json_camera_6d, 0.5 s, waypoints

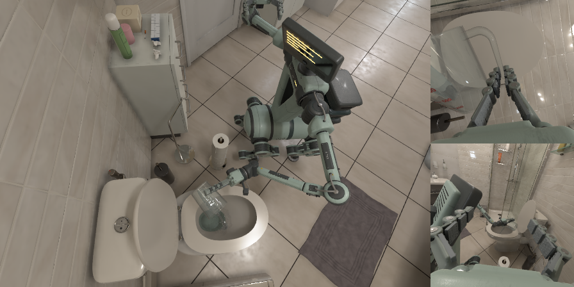R 190 -492 754, -2 94 -35, -100 -1 1, 116. L -29 210 845, -88 37 -32, 15 -42 -90, 9. Camera 1518, 3 -41 -91
{"right": {"position": [0.190, -0.492, 0.754], "rotation": [-0.006, -0.347, -0.938, -1.000, -0.015, 0.012], "gripper": 0.116}, "left": {"position": [-0.029, 0.210, 0.845], "rotation": [0.460, 0.831, -0.312, 0.149, -0.419, -0.896], "gripper": 0.009}}

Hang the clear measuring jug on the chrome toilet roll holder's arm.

{"right": {"position": [0.190, -0.493, 0.754], "rotation": [-0.006, -0.347, -0.938, -1.000, -0.015, 0.012], "gripper": 0.116}, "left": {"position": [0.001, 0.234, 0.819], "rotation": [0.420, 0.904, -0.081, 0.311, -0.227, -0.923], "gripper": 0.000}}
